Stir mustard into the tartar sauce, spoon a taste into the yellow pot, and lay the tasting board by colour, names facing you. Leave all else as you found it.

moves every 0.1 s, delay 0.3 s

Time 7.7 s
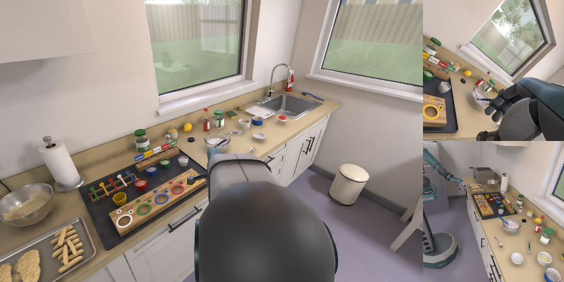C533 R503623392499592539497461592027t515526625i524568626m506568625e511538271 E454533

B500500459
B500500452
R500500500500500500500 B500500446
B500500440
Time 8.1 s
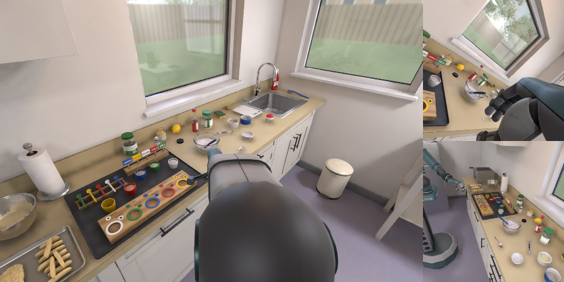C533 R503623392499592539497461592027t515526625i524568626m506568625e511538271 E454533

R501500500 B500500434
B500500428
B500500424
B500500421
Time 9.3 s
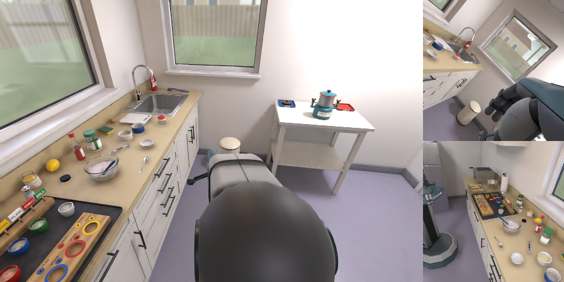C533 R503623392499592539497461592027t515526625i524568626m506568625e511538271 E454533

B500500416
B500500419
B500500423
B500500428
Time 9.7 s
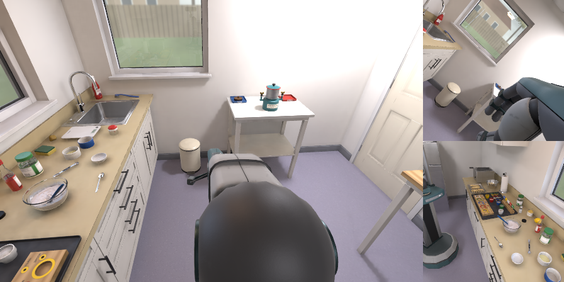C533 R503623392499592539497461592027t515526625i524568626m506568625e511538271 E454533

B500500432
B500500437
B500500444
B500500450
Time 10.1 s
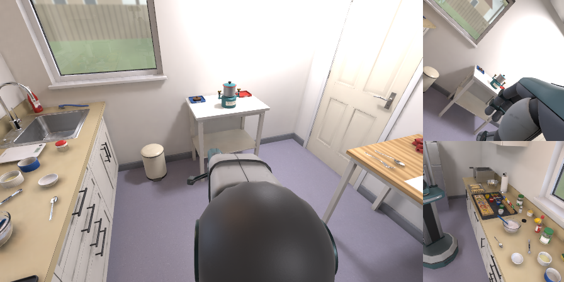C533 R503623392499592539497461592027t515526625i524568626m506568625e511538271 E454533

B500500457
R500500500 B500500464
B500500472
B500500480
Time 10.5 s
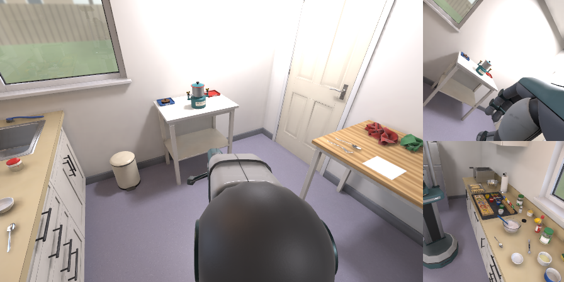C533 R503623392499592539497461592027t515526625i524568626m506568625e511538271 E454533

B500500488
R499500500 B501500495
B507500496
B517500492
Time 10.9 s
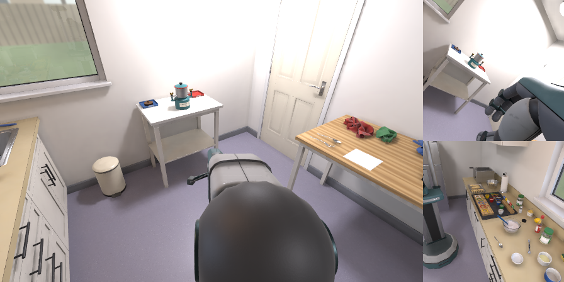C533 R503623392499592539497461592027t515526625i524568626m506568625e511538271 E454533

B529500486
B541499481
B551499476
R500500501 B558499473
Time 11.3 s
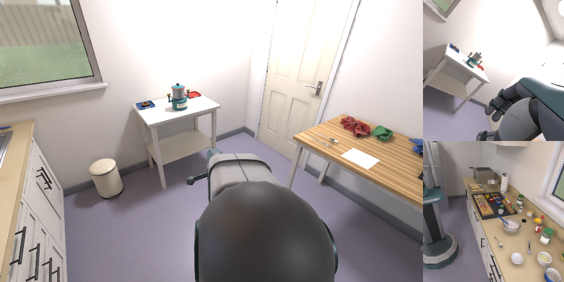C533 R502623392498592539497461592027t515526625i524568626m506568625e511538271 E454533

B564498471
B568498468
B571498468
B570498469
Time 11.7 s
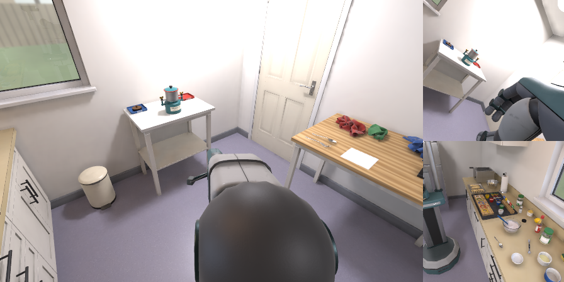C533 R503623392499592539497461592027t515526625i524568626m506568625e513538269 E454533

B567498469
B562498471
B555499475
B547499479
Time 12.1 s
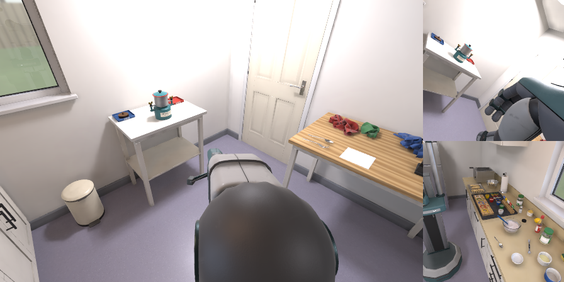C533 R503623391499592539497461592027t515526625i524568626m506568625e513538268 E454533

B537499483
R501499499 B526499487
B513500495
B505500502
